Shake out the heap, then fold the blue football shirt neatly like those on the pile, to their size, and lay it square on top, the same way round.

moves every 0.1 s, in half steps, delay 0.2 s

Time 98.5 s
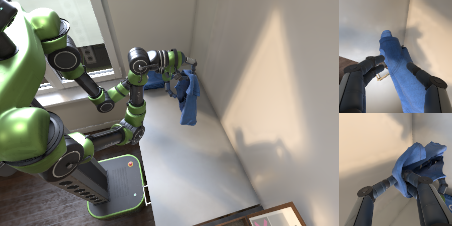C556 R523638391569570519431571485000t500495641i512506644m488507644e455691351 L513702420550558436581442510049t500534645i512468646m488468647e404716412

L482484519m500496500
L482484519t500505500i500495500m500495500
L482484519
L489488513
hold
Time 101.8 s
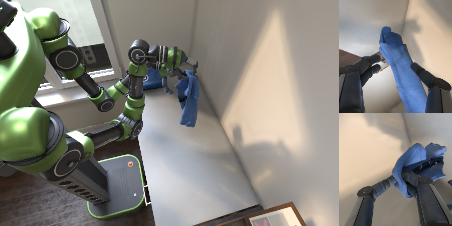C556 R524638388571571497430571507000t500495641i512506644m488507645e453688356 L510699424551548429580443519064t500542645i512460646m488460647e403716413

R503498490500540500500 L505504488480500498500t500499500m500501500
R505498490500540500500 L505504488480498498500
R505498490498540500500 L505504488482498498500
R505498488498542500500 L505504486482498498500
R505498488500540500500 L505504486482498498500t500499500i500501500m500501500
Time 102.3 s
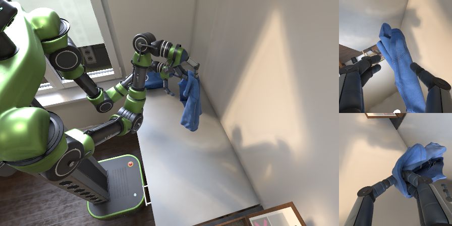C556 R526638386566570474436571529000t500495641i512506644m488507645e454681362 L512700421552536423579446528062t500540645i512461646m488461647e401716411

R505498488500540500500 L505506486482498498500
R505498488500540500500 L505504488482500498500
R505498488500540500500 L505504488482500498500
R505498488500540500500 L505504488482498498500t500499500m500501500
R507498489500540500500 L503504486482498498500
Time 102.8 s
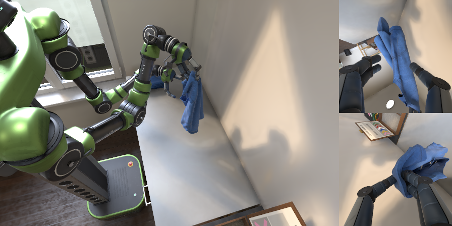C556 R527638384555570455448571547000t500495641i512506644m488507645e458673366 L513701419553525419578449536061t500540645i512461646m488462647e400717410

R505498488500538500500 L503504488482498498500
R503498492502528500500 L503502490
L501500494
R498498496 L498500496498500500500
hold
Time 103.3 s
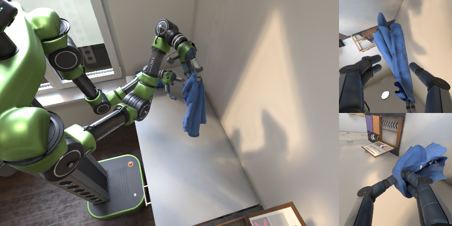C556 R528638382541570442462571559000t500495641i512506644m488507645e463666368 L515702417554514417577453543060t500539646i512461646m488462647e399717409

hold
hold
hold
hold
hold
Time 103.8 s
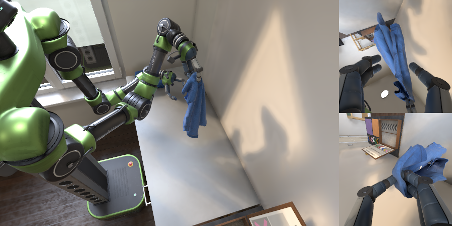C556 R528638382541571442462571560000t500495641i512506644m488507645e463666368 L514702417554514417577454543060t500539646i512461646m488462647e399717409

hold
hold
hold
hold
hold
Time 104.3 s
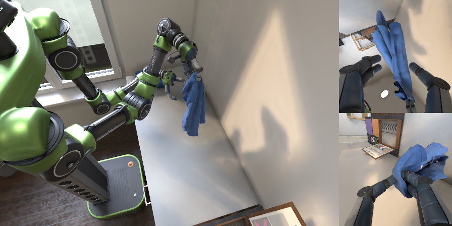C556 R528638382541571442462571560000t500495641i512506644m488507645e463666368 L514702417554514417578454543060t500539646i512461646m488462647e399717409

hold
hold
hold
hold
hold
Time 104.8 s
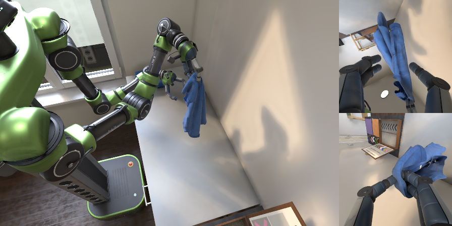C556 R528638382541571442462571560000t500495641i512506644m488507645e463666368 L514702417554514417578454543060t500539646i512461646m488462647e399717409

hold
hold
hold
hold
hold
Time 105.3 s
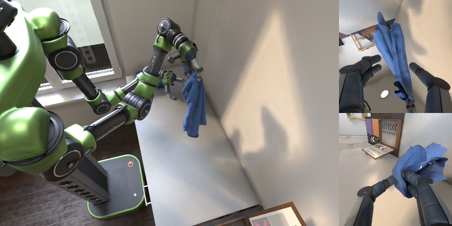C556 R528638382541571442462571560000t500495641i512506644m488507645e463666368 L514702417554514417578454543060t500539646i512461646m488462647e399717409

hold
hold
hold
hold
hold
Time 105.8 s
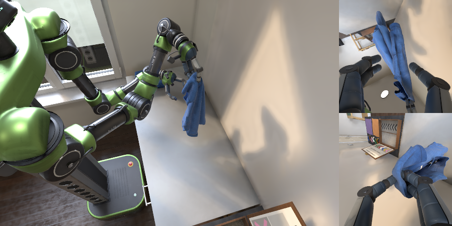C556 R528638382541571442462571560000t500495641i512506644m488507645e463666368 L514702417554514417578454543060t500539646i512461646m488462647e399717409

hold
hold
hold
hold
hold
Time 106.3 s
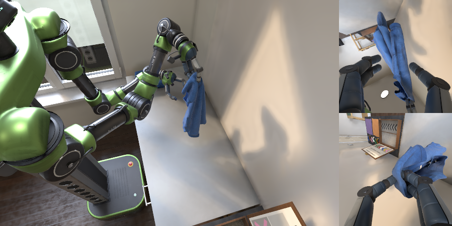C556 R528638382541571442462571560000t500495641i512506644m488507645e463666368 L514702417554514417578454543060t500539646i512461646m488462647e399717409

hold
hold
hold
hold
hold
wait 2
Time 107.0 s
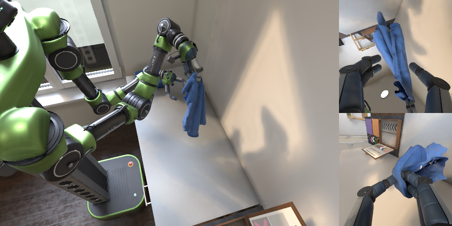C556 R528638382541571442462571560000t500495641i512506644m488507645e463666368 L514702417554514417578454543060t500539646i512461646m488462647e399717409

hold
hold
hold
hold
hold
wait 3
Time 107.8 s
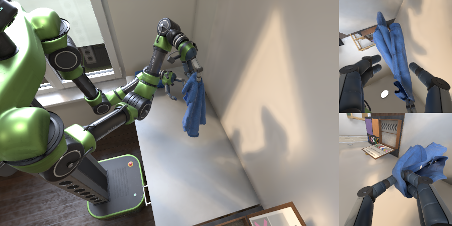C556 R528638382541571442462571560000t500495641i512506644m488507645e463666368 L514702417554514417578454543060t500539646i512461646m488462647e399717409

hold
hold
hold
hold
hold
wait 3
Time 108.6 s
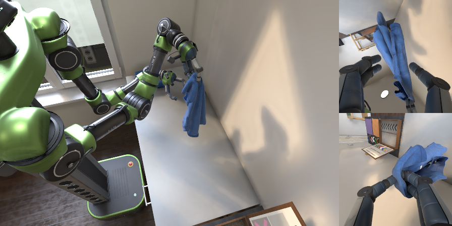C556 R528638382541571442462571560000t500495641i512506644m488507645e463666368 L514702417554514417578454543060t500539646i512461646m488462647e399717409

hold
L503498484500498500500t500498500i500501500m500501500
L509500471498494502500t500493499i500505500m500505499
L511504461498492504500t500496500m500505500
L511504461498492504500t500495500i500505500m500505500
L511504461498492504500i500505500m500504500
L513504461498492504500t500495499m500504499
L513506461498492504500t500497500m500503500
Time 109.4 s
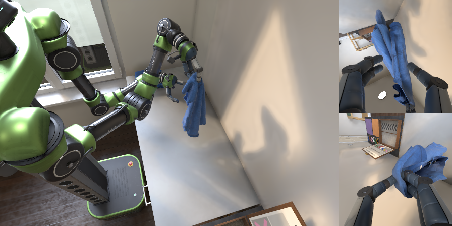C556 R528638382541571442462571560000t500495641i512506644m488507645e463666368 L517703411557514419577456547049t500533645i512466646m488467646e396717406

L513504461498494502500t500497500i500502500m500502500
L511504461498494502500t500490498i500508498m500507499
L511504463498494504500t500497500i500505500m500504500
L513504465t500498500i500502500m500502500
L515502469500496502500t500495500i500504500m500505500
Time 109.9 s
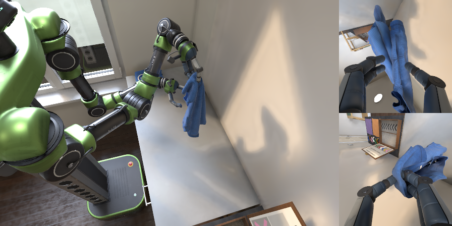C556 R528638382541571442462571560000t500495641i512506644m488507645e463666368 L520704403561514422575459552035t500525644i512473646m488473646e393717404

L514502473500498500500t500500501i500500501m500500501
L516502475t500497500i500503500m500502500
L514502477t500504501i500500501m500499501
L514502479m500499500
L509500485i500499500
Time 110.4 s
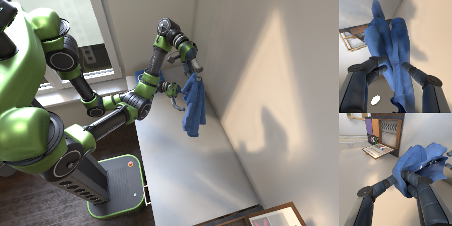C556 R528638382541571442462571560000t500495641i512506644m488507645e463666368 L523705398562514423574460553030t500523645i512475646m488476646e394717404

hold
hold
hold
L501500492502500498500
L503502486504500496500t500499500i500501500
L504502482505500494500m500501500
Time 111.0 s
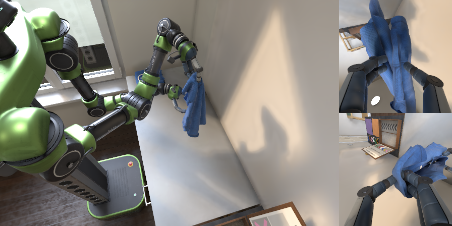C556 R528638382541571442462571560000t500495641i512506644m488507645e463666368 L525705396562514423574460553034t500526646i512475647m488475646e395717405

L504502480505500494500
L504502480505502494500
L504502480505502494500t500499500
L506502482505502494500t500499500
L506502482505500494500t500501500
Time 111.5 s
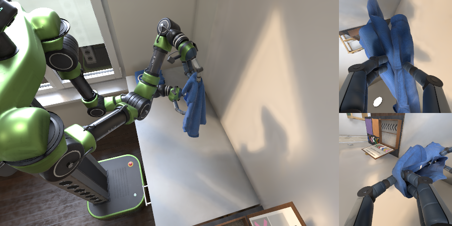C556 R528638382541571442462571560000t500495641i512506644m488507645e463666368 L527706392563514423573455552032t500525646i512476647m488476646e395717405

L503500486t500501500
hold
hold
Lt500497500i500503500m500503500
Lt500494498i500505499m500504499
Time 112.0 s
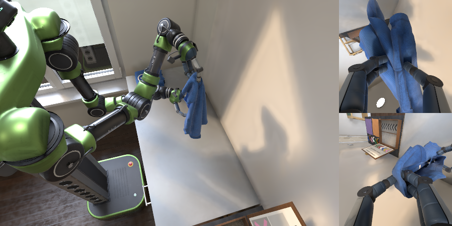C556 R528638382541571442462571560000t500495641i512506644m488507645e463666368 L528707390563514424572452550032t500525646i512476647m488476646e396717404

Lt500487496i500509498m500509498
Lt500485495i500511497m500511497
Lt500487496i500510497m500510497
Li500507498m500507498
Lt500498500i500504500m500504500
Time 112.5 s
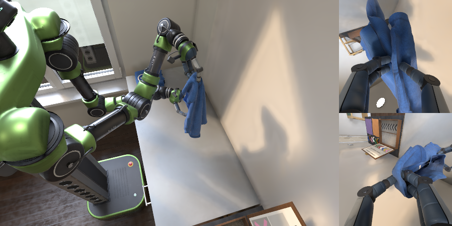C556 R528638382541571442462571560000t500495641i512506644m488507645e463666368 L528707390563514424572452550009t500512641i512486644m488485644e396717404

Lt500501502i500501501m500501501
Lt500500502i500501501m500501501
Lt500498500i500502500m500502500
Lt500495499i500504499m500504499
Lt500494498i500506499m500506499
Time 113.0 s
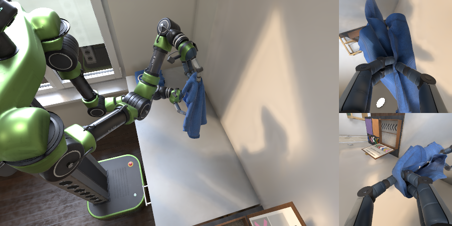C556 R528638382541571442462571560000t500495641i512506644m488507645e463666368 L528707390563514424572452550001t500508642i512490644m488490644e396717404

Lt500492497i500507498m500507498
Lt500488494i500510496m500511496
Lt500487493i500511495m500512495
Lt500486493i500512495m500512495
hold
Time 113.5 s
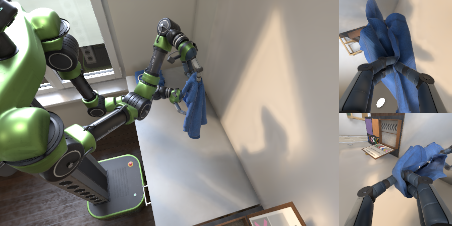C556 R528638382541571442462571560000t500495641i512506644m488507645e463666368 L528707390563514424572452550000t500506642i512492644m488492644e396717404

Lm500511495
Li500512495m500512495
hold
hold
hold
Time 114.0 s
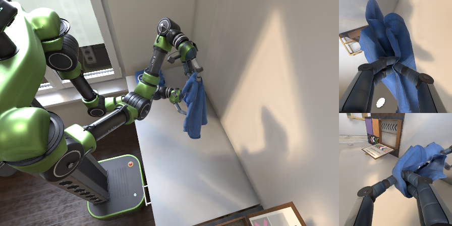C556 R528638382541571442462571560000t500495641i512506644m488507645e463666368 L528707390563514424572452550000t500505642i512493645m488493644e396717404

Lt500486493
hold
hold
hold
Li500513494
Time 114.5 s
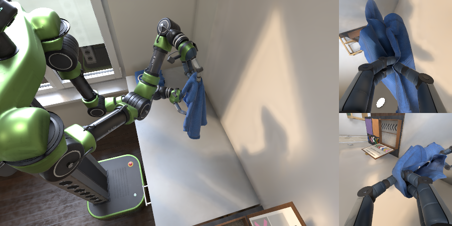C556 R528638382541571442462571560000t500495641i512506644m488507645e463666368 L528707390563514424572452550000t500505642i512493645m488493645e396717404

hold
R497500488 L503498492502502498500
R496502459500502502500 L514498477510504497500
R494504429500502504500 L526496460516508495500
R494508409501502506500 L533496449523510494500
R492510403501504506500 L535494445523510494500
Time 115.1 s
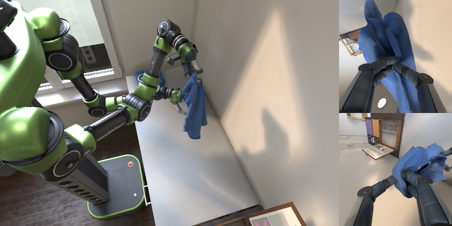C556 R527638377540571442462570560000t500495641i512506644m488507645e464669366 L530707387561516423572449547000t500505642i512493645m488493645e398717405

R492512403501504506500 L535492445523510494500
R492512403501504506500 L537490447523510494500
R490512405501504508500 L537490447523512494500
R490514405499504508500 L537488449523512492500
R490516405499504508500 L535486447523510492500
